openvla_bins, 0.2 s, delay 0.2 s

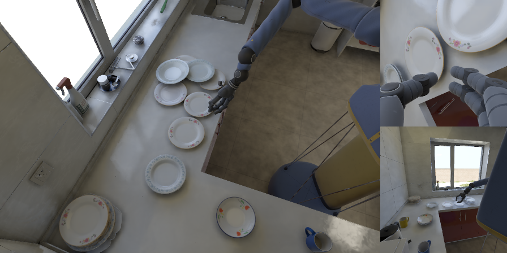R 138 -100 1375, -51 66 55, 72 -3 70, 19, tips 0 -22 177, 15 20 178, -15 20 178. Base. Camera 1253, -2 -51 -86

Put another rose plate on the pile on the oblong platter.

124 143 144 128 128 128 32 128 128 128 128 128 128 128 128 128 128 128 128
